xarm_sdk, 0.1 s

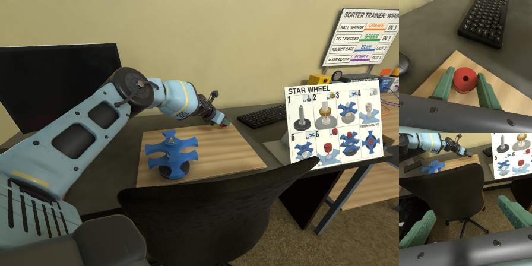R 405 -133 276, 43 79 -44, 88 -47 1, 110. L 808 467 55, 79 -8 -61, -12 -99 -3, 39. Base. Head 44 32. Camera 224 62 428, 61 59 -53, 70 -71 0
right.set_servo_cartesian([405.4, -132.7, 275.7, 179.3, -63.8, 62.3])
right.set_gripper_position(850)
left.set_servo_cartesian([807.6, 466.8, 54.8, -177.5, -52.5, -8.8])
left.set_gripper_position(300)
base.move(0.0, 0.0, 0.0)
head.move(44.4, 32.1)

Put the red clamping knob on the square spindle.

right.set_servo_cartesian([404.8, -132.6, 276.0, 179.2, -63.8, 62.4])
left.set_servo_cartesian([770.1, 464.0, 84.8, -177.5, -52.5, -10.8])
left.set_gripper_position(223)
base.move(-0.1, 0.0, 0.0)
